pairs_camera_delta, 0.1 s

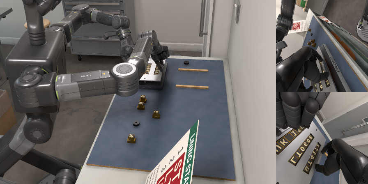R 117 -125 1493, 37 80 47, 16 -55 82, 25, tips 16 18 124, 16 72 125, 7 45 63, -10 43 56, -22 42 51. L -23 -131 1517, 48 77 42, 17 -55 82, 24, tips 15 -19 124, 15 -73 125, 7 -45 63, -10 -43 56, -22 -42 51. Base. Camera 1670, -5 -83 -55

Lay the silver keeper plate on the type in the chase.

R: position x=-1 y=+0 z=+0 grip=-15 thumb thumb_x=+1 thumb_y=+21 thumb_z=-4 index index_x=+3 index_y=-21 index_z=-6 middle middle_x=+0 middle_y=+0 middle_z=+0 ring ring_x=+0 ring_y=+0 ring_z=+0 little little_x=+1 little_y=-1 little_z=+0 | L: position x=+0 y=+2 z=-1 grip=-15 thumb thumb_x=+0 thumb_y=-20 thumb_z=-5 index index_x=+3 index_y=+19 index_z=-5 middle middle_x=+0 middle_y=+0 middle_z=+0 ring ring_x=+0 ring_y=+0 ring_z=+0 little little_x=+0 little_y=+0 little_z=+0 | base forward=+0 left=+0 turn_left=+0.0
